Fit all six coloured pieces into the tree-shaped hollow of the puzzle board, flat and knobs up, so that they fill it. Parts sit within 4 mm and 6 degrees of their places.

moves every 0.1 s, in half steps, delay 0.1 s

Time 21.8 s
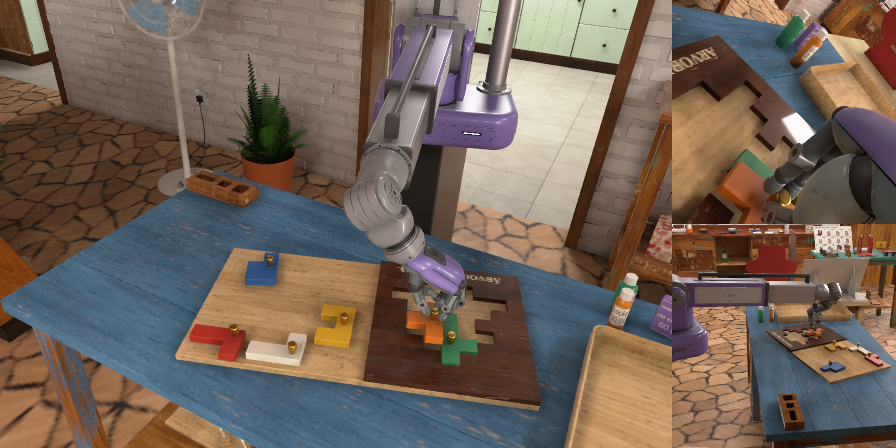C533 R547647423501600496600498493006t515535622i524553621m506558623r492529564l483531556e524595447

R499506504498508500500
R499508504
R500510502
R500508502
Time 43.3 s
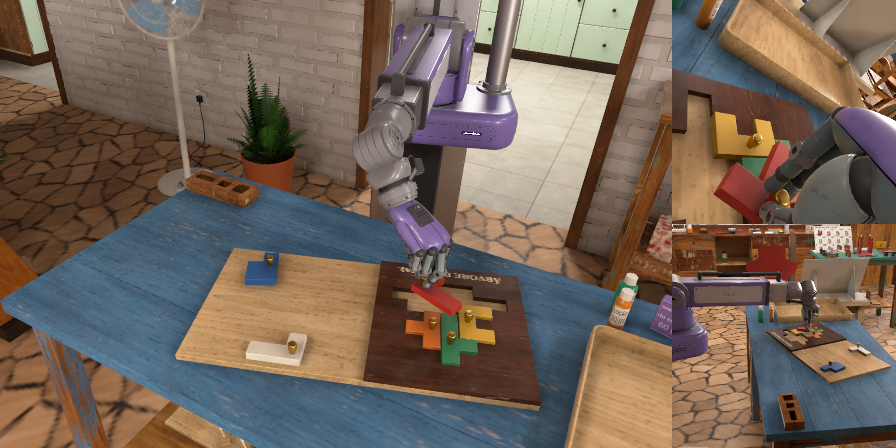C533 R548640437502600495577496437007t516535622i523554621m507558624r492529566l483531558e530589478

R578504520501424496500
R568510518503434496500
R551518513502450498500
R533524510502466498500
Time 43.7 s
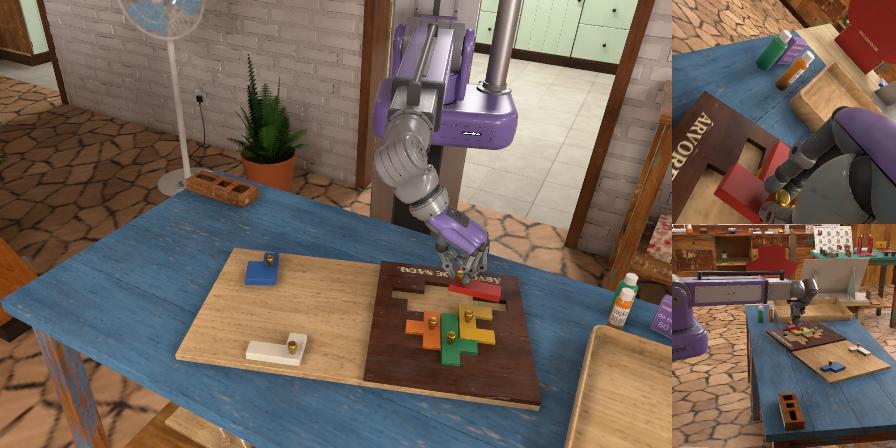C533 R562642441504600497597495477007t516535622i523554621m507558624r492529566l483531558e537591470

R515524505500482498500
R506520503t498506498i500499500m499493497
R500514502r499501500l500500502
R500508502l500500503
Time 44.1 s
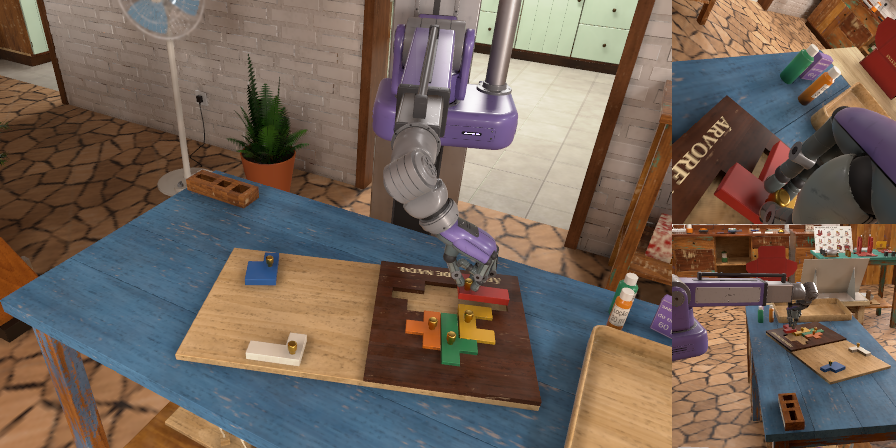C533 R564647441505600497599495485007t515534622i523554621m506558624r492529566l483531558e538595468

Ri500499500r499501501
hold
hold
R498500502500500498500
R499502506501502494500
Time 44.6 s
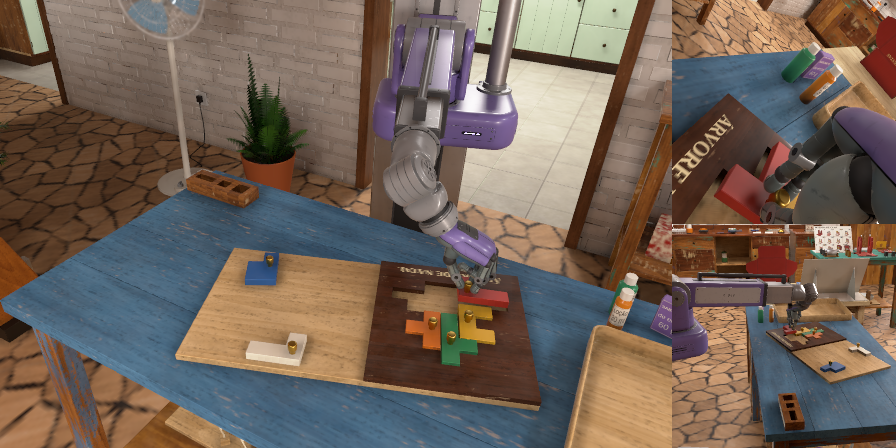C533 R564647441505600498599494485007t515534622i524554621m506558624r492530568l483530560e538596468

R499506506499502494500
R499508506499502496500
R500510502
R500510502
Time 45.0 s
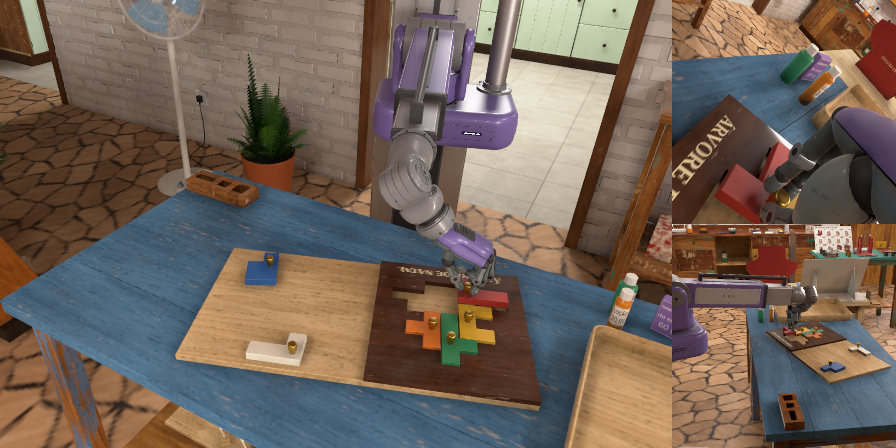C533 R564649442508600497598491484007t515534622i524554621m506558624r492530568l483530560e537598469

R500508502
R500508502
R500508500
R500510500
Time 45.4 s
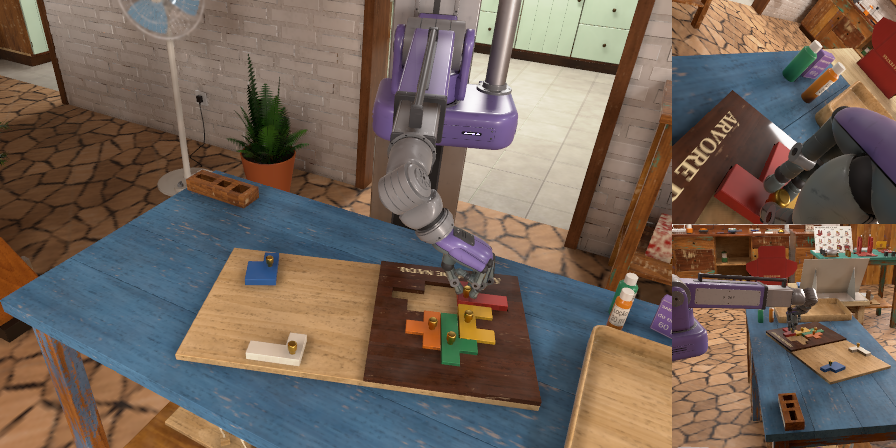C533 R564651442508600497598491484007t515534622i524554621m506558624r492530568l483530560e537600469

hold
R500502502
R500500502
Rt500506499l501501502
hold
Rt500504499m500494497l501500501
R500498502t500502499m500498499r500500499l500499500
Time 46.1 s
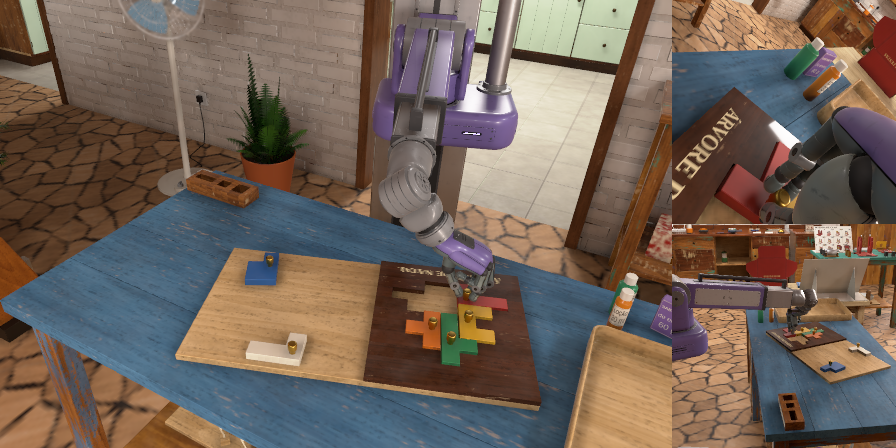C533 R565652442508600497598492484009t515533622i524554621m506559624r492530568l482530560e537601468

Rt500500499i500501500m500501500
Rt500499499
Rt500499500m500501500
Rt500499500i500502501m500501500
Rt500497500i500503501m500503500
Rt500494500i500509502m500508499r500500503l500501502
Rt500492500i500512502m500510499
R500496502t500491500i500513501m500510499r500502505l500502508
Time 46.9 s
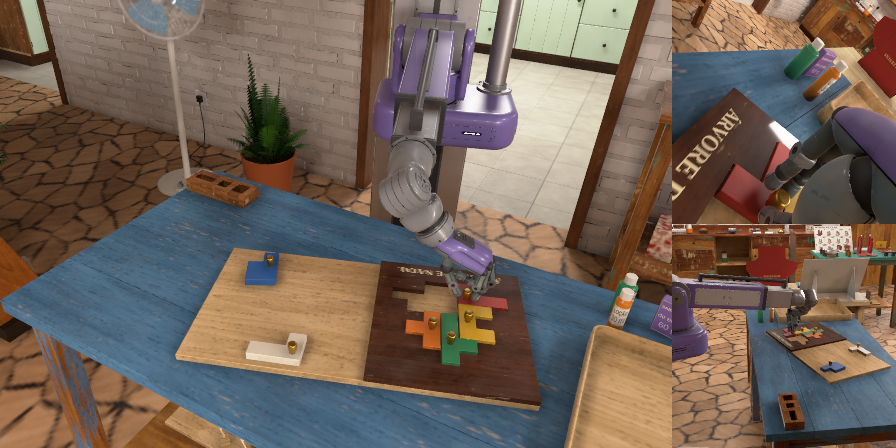C533 R565652442508600497598491484019t515529622i524560622m506564624r492530569l482530561e537601469

R500492502t500494500i500509500r500502504
R498484502t500498500i500505500r500501503l501500505
R498472502t500501500r499500502l500501504
R491462503500504500500i500500499r499500502
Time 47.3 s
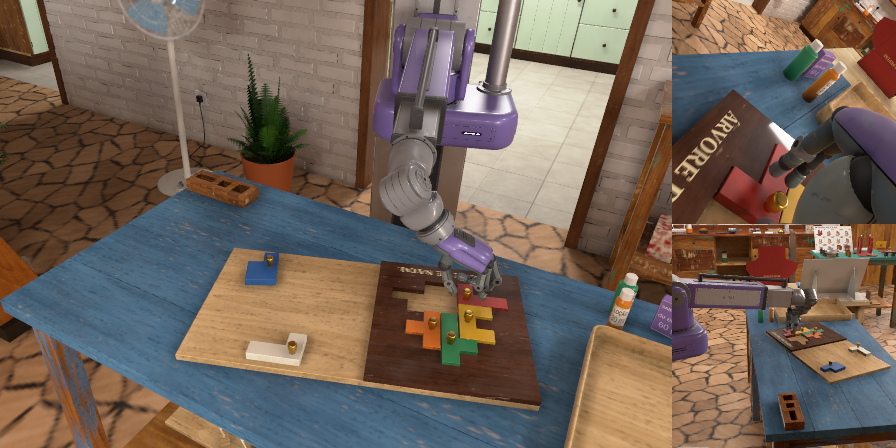C533 R564650442508600497598491484035t515522622i524571624m506572623r492531575l482531567e537598469

R479458506500512500500
R457462513500524500500r500500502l501501502
R429474520502540502500
R400486527502554502500
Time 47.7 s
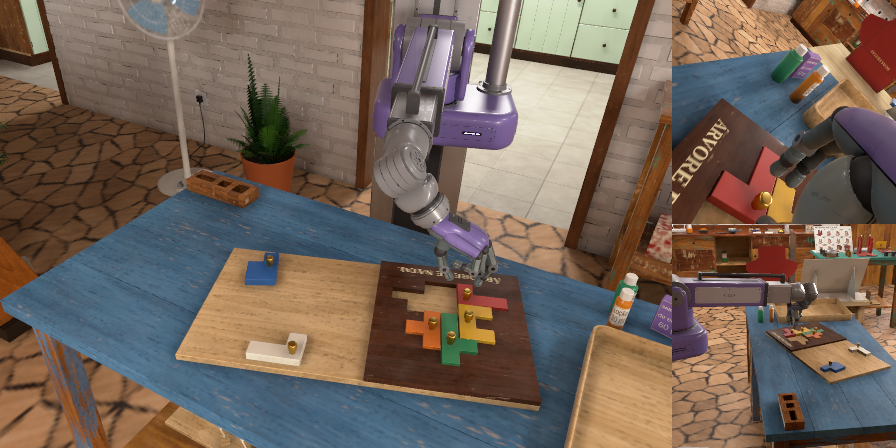C533 R559643443508600497596492473033t515524622i524571623m506572623r491532578l482532570e532592475

R379494532502566502500
R368498534502572502500l500500501
R364500535503576505500
R362500537503576505500
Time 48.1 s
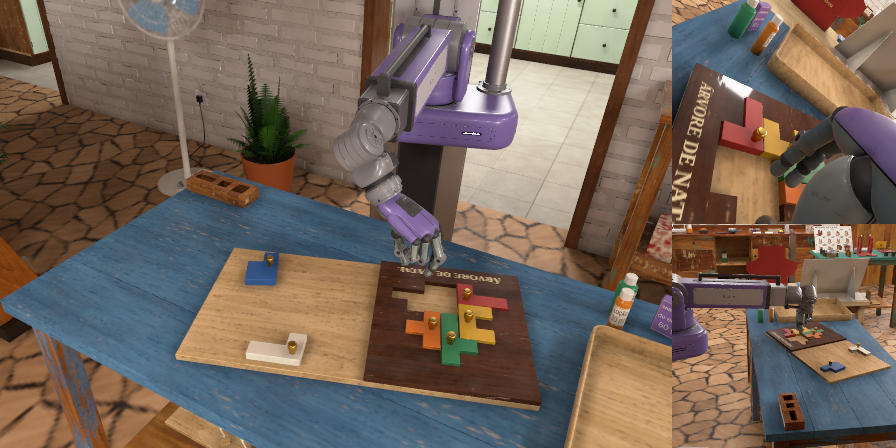C533 R535642449505600496575493434033t515524622i524571623m506572623r491532578l482532570e518591492

R362498537503576505500
R362498535503576505500
R362500535506576503500
R364500533506576503500
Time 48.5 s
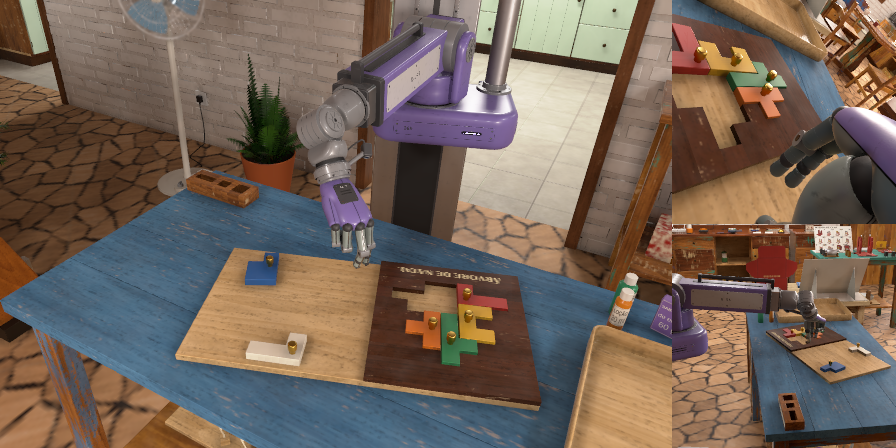C533 R508642456501600497532496405033t515524622i524571623m506572623r491532578l482532571e507590504

R366502534506574503500
R383506530504566503500
R402514526502554502500
R432516517502538502500
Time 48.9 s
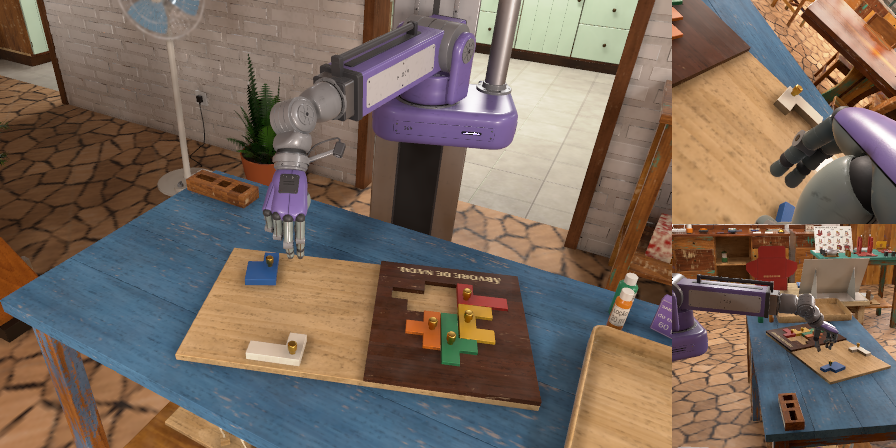C533 R483643462501600499485500401033t515524622i524571623m506572623r491532578l482532571e498591510

R460512509502522502500
R481506505502510502500
hold
hold
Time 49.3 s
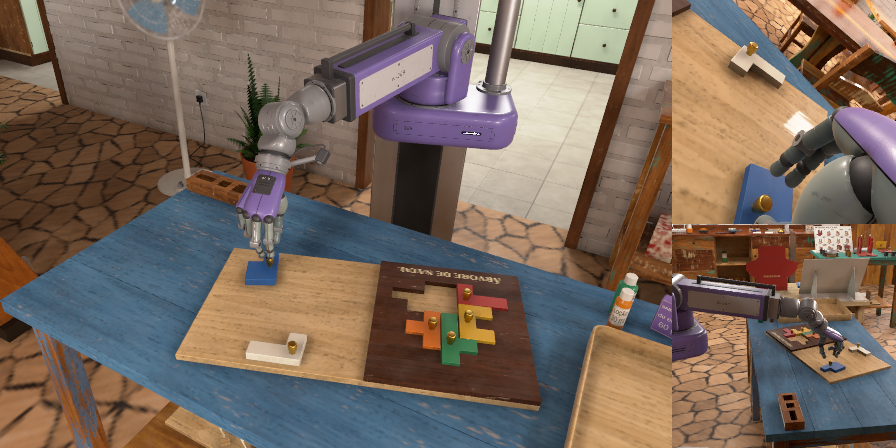C533 R476645464501600500471500404033t515524622i524571623m506572623r491532578l482532571e496592510

hold
R500500500
hold
R500502498
hold
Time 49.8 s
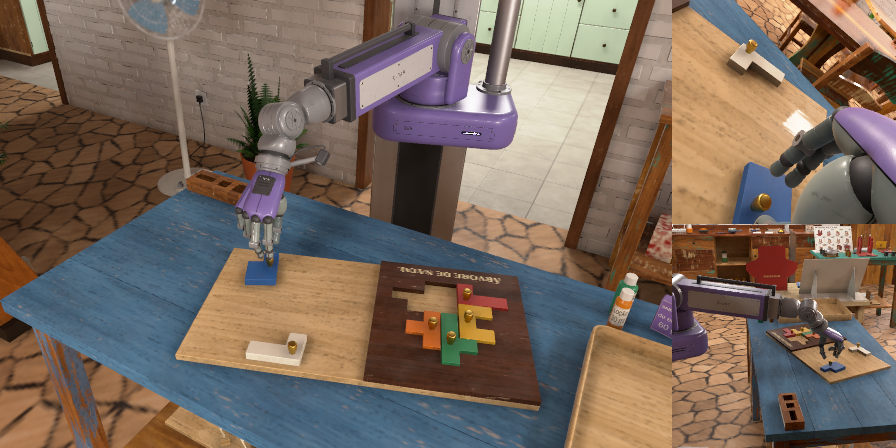C533 R475645463500600500471500404033t515524622i524571623m506572623r491532578l482532571e496592510

hold
hold
R500508498t500504500i500498500m501496500
R501518496t500505500i500496500m501494500
R500528498t500505500m500494500
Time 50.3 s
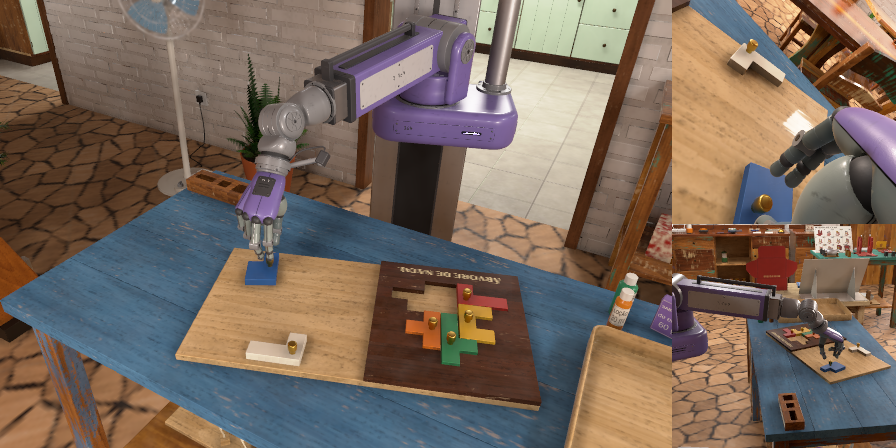C533 R476647463500600500471500404030t515525622i524570623m506570623r491532578l482532571e496594509

R500528500t500505500i500496500m500494499
R502522502t500504500i500496500m500494499
R500512500t500504500i500496500m500494500
R500506500t500504500i500496500m500495500
